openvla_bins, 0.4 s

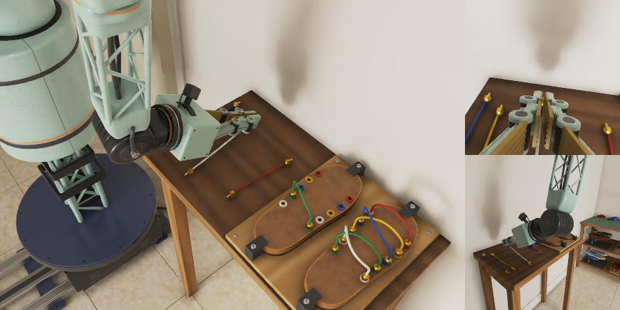R 39 -81 1000, 68 -12 73, 64 58 -50, 3. Base. Camera 760, 0 -66 -75

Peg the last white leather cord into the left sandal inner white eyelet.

128 105 96 109 114 156 2 128 128 128
